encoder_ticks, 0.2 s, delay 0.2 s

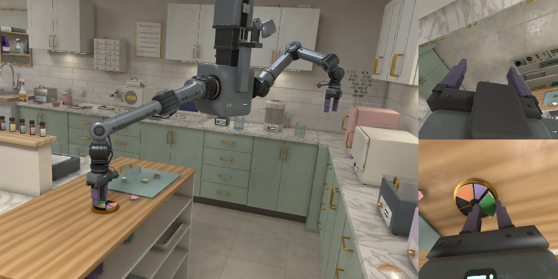R joints 78 63 127 54 65 10 -53, 92 -813 925, 0 0 -100, 38 -93 0, 34. L joints -7 134 5 107 -70 40 120, 400 472 1279, 0 0 -100, 0 -100 0, 94. Torso joints 608. Base. Camera 1268 -1430 1506, -67 70 -23, 71 70 8
2930,2760,3497,2664,2788,2164,1444,34,1964,3576,2109,3270,1256,2503,3414,94,608,0,0,2048

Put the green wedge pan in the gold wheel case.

2911,2765,3526,2650,2776,2170,1447,24,1964,3576,2109,3270,1256,2503,3414,94,608,0,0,2048
